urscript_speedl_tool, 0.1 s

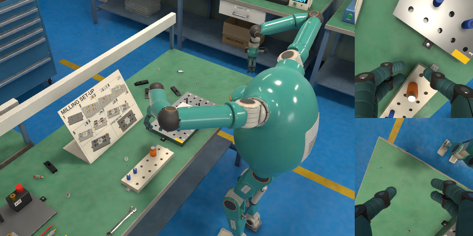R 439 1152 1765, -1 100 0, -4 0 -100, 56, tips 0 -37 145, 12 35 147, -12 35 146. L -94 1196 1283, -5 100 1, 100 5 -8, 30, tips 0 24 145, 12 -23 147, -12 -22 146. Base. Camera 1311, 1 66 75, 100 -1 0

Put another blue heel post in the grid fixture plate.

speedl(in_tool([0.000, 0.000, 0.000, 0.00, 0.00, 0.00]), a=5) # right
rq_move(142) # right
set_thumb([0.000, 0.000, 0.000]) # right
set_index([0.000, 0.000, 0.000]) # right
set_middle([0.000, 0.000, 0.000]) # right
speedl(in_tool([-0.215, -0.068, 0.005, 0.00, 0.00, 0.00]), a=5) # left
rq_move(195) # left
set_thumb([0.000, 0.000, 0.000]) # left
set_index([0.000, 0.000, 0.000]) # left
set_middle([0.000, 0.000, 0.000]) # left
set_base([0.000, 0.000, 0.00])
